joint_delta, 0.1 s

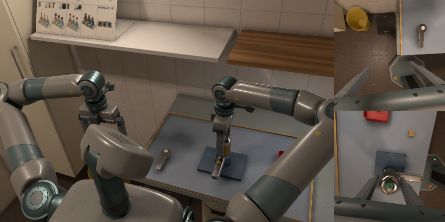R joints 118 39 -107 114 -70 83 -12, 531 -179 115, 0 0 -100, -99 13 0, 66. L joints 113 51 -81 133 -62 99 -95, 401 227 175, 0 0 -100, 0 -100 0, 128. Torso joints 566. Camera -311 -288 965, 73 28 -62, 29 -95 -8

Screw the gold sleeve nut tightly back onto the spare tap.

R470506540499487528149500
